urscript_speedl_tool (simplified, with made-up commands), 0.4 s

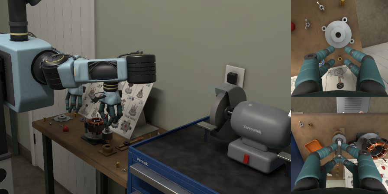R -122 569 1359, 1 100 1, -69 0 72, 5, tips 19 -11 130, 19 10 130, -19 5 131, -19 -5 130. L -350 658 1714, -18 98 -10, -48 0 88, 22, tips 18 19 131, 19 -19 131, -19 -20 131, -19 20 131. Base. Camera 705, 1 32 95, 100 -3 0

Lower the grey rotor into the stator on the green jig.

right: speedl(in_tool([-0.052, 0.155, -0.129, 0.00, 0.00, 0.00]), a=5)
right: rq_move(255)
right: set_thumb([0.000, 0.000, 0.000])
right: set_index([0.000, 0.000, 0.000])
right: set_middle([0.000, 0.000, 0.000])
right: set_ring([0.000, 0.000, 0.000])
left: speedl(in_tool([0.000, -0.001, 0.001, 0.00, 0.00, 0.00]), a=5)
left: rq_move(205)
left: set_thumb([0.000, 0.000, 0.000])
left: set_index([0.000, 0.000, 0.000])
left: set_middle([0.000, 0.000, 0.000])
left: set_ring([0.000, 0.000, 0.000])
set_base([0.000, 0.000, 0.000])
